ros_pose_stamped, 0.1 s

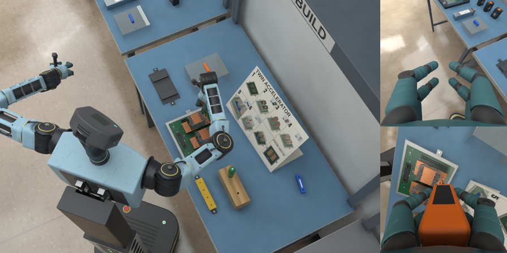R 575 -221 1069, 2 0 -100, 94 -35 2, 35, tips 19 -26 130, 19 25 130, -19 23 130, -19 -23 130. L 498 458 1137, 67 23 -71, 33 -94 1, 19, tips 19 17 131, 19 -18 131, -19 -17 131, -19 18 131. Base. Camera -334 -474 2907, 38 14 -91, 34 -94 -1
right_pose: {position: {x: 0.5752, y: -0.2209, z: 1.0693}, orientation: {x: 0.820, y: 0.572, z: 0.010, w: 0.006}}
right_gripper: {position: 0.0346}
right_thumb: {thumb_x: 0.0187, thumb_y: -0.0257, thumb_z: 0.1301}
right_index: {index_x: 0.0186, index_y: 0.0251, index_z: 0.1303}
right_middle: {middle_x: -0.0186, middle_y: 0.0226, middle_z: 0.1303}
right_ring: {ring_x: -0.0186, ring_y: -0.0233, ring_z: 0.1304}
left_pose: {position: {x: 0.4977, y: 0.4579, z: 1.1366}, orientation: {x: -0.911, y: -0.156, z: -0.377, w: 0.060}}
left_gripper: {position: 0.0188}
left_thumb: {thumb_x: 0.0185, thumb_y: 0.0173, thumb_z: 0.1309}
left_index: {index_x: 0.0186, index_y: -0.0176, index_z: 0.1311}
left_middle: {middle_x: -0.0186, middle_y: -0.0175, middle_z: 0.1311}
left_ring: {ring_x: -0.0186, ring_y: 0.0180, ring_z: 0.1313}
base: {forward: 0.0000, left: 0.0000, turn_left: 0.000}

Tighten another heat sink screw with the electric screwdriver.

right_pose: {position: {x: 0.5716, y: -0.2163, z: 1.1247}, orientation: {x: 0.821, y: 0.571, z: 0.009, w: 0.005}}
right_gripper: {position: 0.0197}
right_thumb: {thumb_x: 0.0181, thumb_y: 0.0075, thumb_z: 0.1144}
right_index: {index_x: 0.0196, index_y: -0.0219, index_z: 0.1003}
right_middle: {middle_x: -0.0176, middle_y: -0.0214, middle_z: 0.1033}
right_ring: {ring_x: -0.0176, ring_y: 0.0207, ring_z: 0.1034}
left_pose: {position: {x: 0.4979, y: 0.4579, z: 1.1362}, orientation: {x: -0.911, y: -0.156, z: -0.376, w: 0.061}}
left_gripper: {position: 0.0189}
left_index: {index_x: 0.0186, index_y: -0.0179, index_z: 0.1309}
base: {forward: -0.0001, left: -0.0002, turn_left: 0.000}
